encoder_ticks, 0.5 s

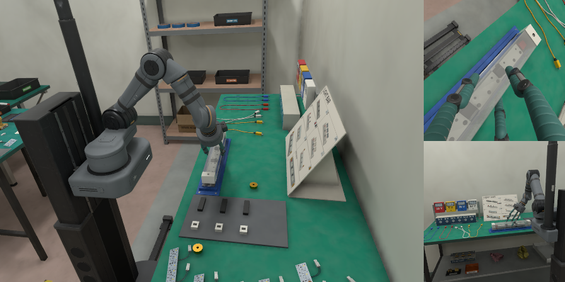R joints -93 100 36 113 35 57 -63, 396 287 70, 0 58 -81, -1 81 58, 60. Torso joints 799. Base. Camera 599 -778 734, -17 85 -50, 98 16 -7
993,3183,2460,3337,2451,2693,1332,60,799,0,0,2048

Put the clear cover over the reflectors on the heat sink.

989,3189,2487,3335,2477,2677,1307,57,799,0,0,2048
